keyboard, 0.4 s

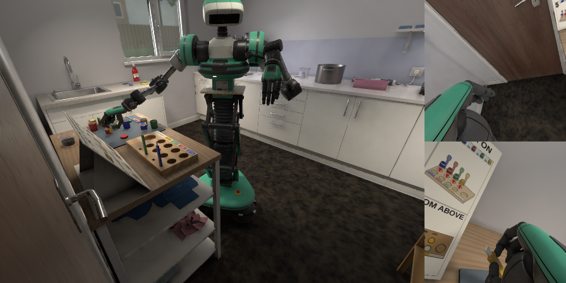R -546 385 917, -32 93 -15, -88 -36 -32, 3, tips 18 34 106, 19 58 108, 7 45 63, -10 43 56, -22 42 51. L 225 219 821, 0 100 0, 23 0 97, 96, tips 15 12 123, 21 -106 124, 4 -106 125, -13 -107 122, -28 -104 102. Base. Camera 1347, -1 46 89, 100 3 0

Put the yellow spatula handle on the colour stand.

R> d42 r23 s22 k18 e14 l1 x3 thumb 0 1 0 index 0 -1 0
